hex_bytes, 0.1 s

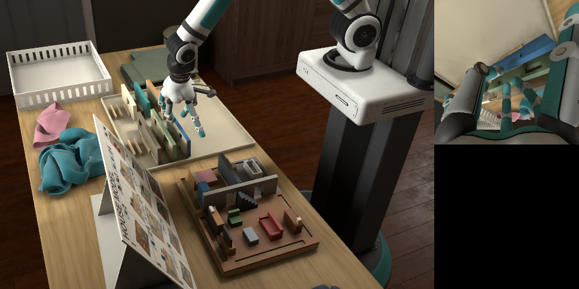R -98 757 1162, -9 98 19, -91 0 -42, 24, tips 0 -20 147, 112 -36 130, 11 16 146, -12 16 146, -113 -37 129. Base. Camera 867, 2 60 80, 100 -3 0

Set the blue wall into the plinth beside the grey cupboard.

805800818800800800D8A800800800800800800800800800800800800800800800800800800
